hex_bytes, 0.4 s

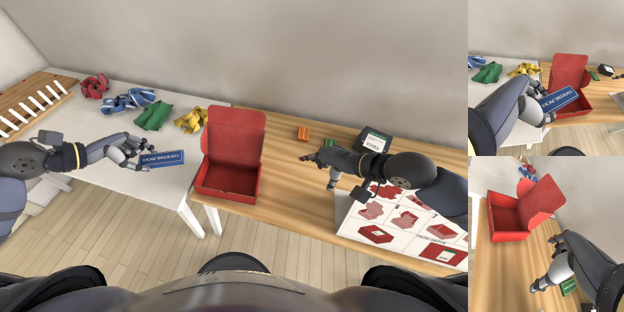R 249 474 271, -8 99 11, -57 -14 81, 71, tips 15 -12 123, 15 105 124, 7 43 74, -10 40 66, -21 40 59. L -233 400 270, 71 70 -7, -10 0 -99, 24, tips 15 -19 125, 16 -72 125, 7 -45 63, -10 -43 56, -22 -42 51. Base. Head 0 55. Camera 1491, 0 82 57, 100 0 0

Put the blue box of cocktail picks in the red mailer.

7FD7FA8018008008004168008008008008008008008008008008008008008008008097F5807800800800E73800800800800800800800800800800800800800800800805800981800800
